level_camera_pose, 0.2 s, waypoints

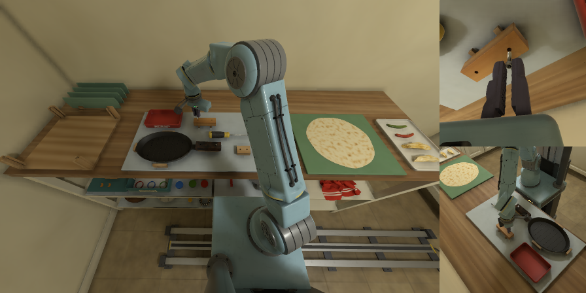R -114 501 526, -1 100 0, -90 -1 45, 8. Camera 590, 0 83 56, 100 0 0
R471625381499600500410499545008

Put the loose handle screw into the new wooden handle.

R471627381499600500410499545000
